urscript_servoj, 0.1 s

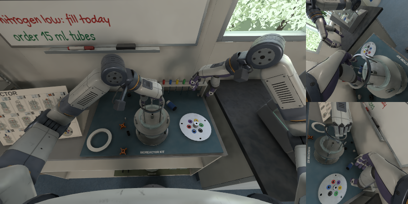R joints 48 50 -25 120 79 -91 0, 478 -203 1094, 0 -1 -100, 63 78 0, 45, tips 15 17 124, 21 77 125, 4 77 125, -12 77 122, -27 79 109. L joints 55 27 -48 121 69 -83 -18, 447 1 1051, 24 -4 -97, -1 100 -4, 52, tips 17 1 126, 15 -89 128, 6 -43 74, -10 -40 66, -21 -39 59. Torso joints 731. Base. Head 0 50. Camera 127 0 1438, 64 0 -77, 0 -100 0
servoj([0.8404, 0.8667, -0.4301, 2.0965, 1.3788, -1.5966, 0.0087]) # right
rq_move(136) # right
set_thumb([0.015, 0.017, 0.124]) # right
set_index([0.021, 0.077, 0.125]) # right
set_middle([0.004, 0.077, 0.125]) # right
set_ring([-0.012, 0.077, 0.122]) # right
set_little([-0.027, 0.079, 0.109]) # right
servoj([0.9555, 0.4793, -0.8375, 2.1069, 1.2130, -1.4433, -0.3182]) # left
rq_move(117) # left
set_thumb([0.017, 0.001, 0.126]) # left
set_index([0.015, -0.089, 0.128]) # left
set_middle([0.006, -0.043, 0.074]) # left
set_ring([-0.010, -0.040, 0.066]) # left
set_little([-0.021, -0.039, 0.059]) # left
set_torso([0.731])
set_base([0.000, 0.000, 0.0000])
set_head([-0.0006, 0.8736])

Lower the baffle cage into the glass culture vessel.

servoj([0.8399, 0.8673, -0.4295, 2.0975, 1.3791, -1.5963, 0.0089]) # right
set_index([0.021, 0.077, 0.126]) # right
set_ring([-0.012, 0.078, 0.122]) # right
servoj([0.9567, 0.4794, -0.8368, 2.1089, 1.2138, -1.4445, -0.3157]) # left
rq_move(0) # left
set_thumb([0.017, 0.034, 0.112]) # left
set_index([0.016, -0.134, 0.106]) # left
set_little([-0.021, -0.039, 0.060]) # left
